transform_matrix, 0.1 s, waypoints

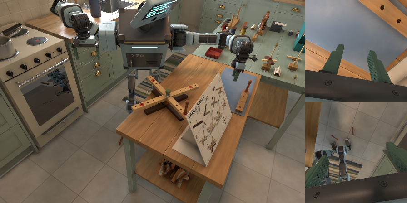R 385 -332 1066, 0 0 -100, 0 -100 0, 110. L 389 583 922, 0 0 -100, 97 -22 0, 46. Base. Camera 1442 -34 1661, -74 6 -67, 5 100 3
right matrix: 1.000 0.000 0.001 0.385 0.000 -1.000 0.000 -0.332 0.001 0.000 -1.000 1.066; gripper: 0.110
left matrix: 0.224 0.975 -0.001 0.389 0.975 -0.224 0.004 0.583 0.004 -0.002 -1.000 0.922; gripper: 0.046
base: 0.000 0.000 0.000

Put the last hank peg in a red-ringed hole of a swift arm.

right matrix: 1.000 0.000 0.001 0.386 0.000 -1.000 0.000 -0.332 0.001 0.000 -1.000 1.066
left matrix: 0.281 0.960 0.004 0.404 0.960 -0.281 0.006 0.675 0.007 0.002 -1.000 0.932; gripper: 0.042
